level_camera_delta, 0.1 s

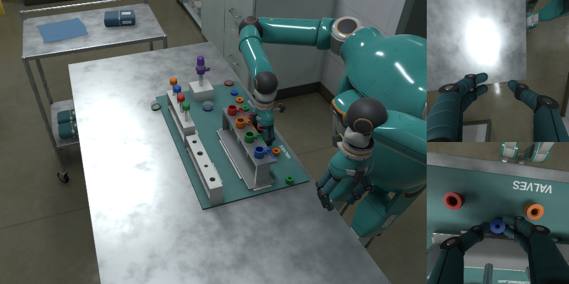R 163 911 1057, 0 100 -1, 48 -1 -88, 20, tips 0 -21 145, 12 16 146, -12 16 146. L 284 694 602, -1 100 -1, 99 1 14, 34, tips 0 26 145, 12 -25 147, -12 -25 146. Base. Camera 945, 0 65 76, 100 0 0

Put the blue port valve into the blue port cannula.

R500500500500500500483t500513495i500492497m500492497 L500500500500500500499i500500500m500500500 B500500500
